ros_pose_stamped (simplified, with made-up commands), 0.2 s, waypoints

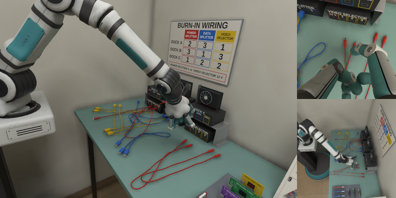R 638 -304 951, 56 12 -82, -53 -71 -47, 39, tips 0 28 100, 24 -7 147, 16 22 108, -16 22 108, -23 -8 147. Base. Camera 111 -751 1305, 56 75 -36, 81 -58 6
pose: {position: {x: 0.6378, y: -0.3045, z: 0.9510}, orientation: {x: -0.890, y: 0.342, z: -0.252, w: 0.165}}
gripper: {position: 0.0389}
thumb: {thumb_x: 0.0000, thumb_y: 0.0280, thumb_z: 0.1001}
index: {index_x: 0.0235, index_y: -0.0070, index_z: 0.1470}
middle: {middle_x: 0.0158, middle_y: 0.0221, middle_z: 0.1081}
ring: {ring_x: -0.0162, ring_y: 0.0219, ring_z: 0.1080}
little: {little_x: -0.0234, little_y: -0.0075, little_z: 0.1467}
base: {forward: 0.0000, left: 0.0000, turn_left: 0.000}

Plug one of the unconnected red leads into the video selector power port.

pose: {position: {x: 0.6381, y: -0.3042, z: 0.9429}, orientation: {x: -0.890, y: 0.342, z: -0.252, w: 0.165}}
gripper: {position: 0.0382}
thumb: {thumb_x: 0.0000, thumb_y: 0.0278, thumb_z: 0.0997}
index: {index_x: 0.0231, index_y: -0.0069, index_z: 0.1462}
middle: {middle_x: 0.0157, middle_y: 0.0221, middle_z: 0.1082}
ring: {ring_x: -0.0163, ring_y: 0.0220, ring_z: 0.1080}
little: {little_x: -0.0235, little_y: -0.0076, little_z: 0.1467}
base: {forward: 0.0000, left: -0.0002, turn_left: 0.000}
